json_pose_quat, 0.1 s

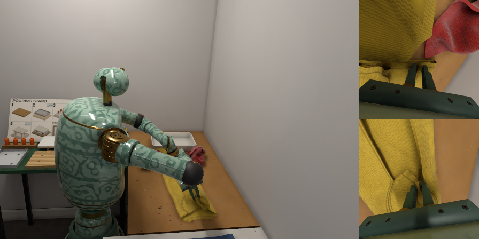R 483 -186 30, 37 -8 -93, 92 -10 37, 16. L 526 83 24, 48 -12 -87, 87 -9 49, 15. Base. Camera -102 -1266 878, 37 86 -34, 93 -37 7
{"right": {"position": [0.483, -0.186, 0.030], "rotation": [0.155, 0.733, 0.653, 0.112], "gripper": 0.016}, "left": {"position": [0.526, 0.083, 0.024], "rotation": [0.209, 0.725, 0.640, 0.145], "gripper": 0.015}, "base": [0.000, 0.000, 0.000]}

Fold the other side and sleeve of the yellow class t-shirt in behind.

{"right": {"position": [0.478, -0.186, 0.031], "rotation": [0.152, 0.733, 0.654, 0.109]}, "left": {"position": [0.521, 0.083, 0.024], "gripper": 0.018}, "base": [0.000, 0.000, 0.001]}
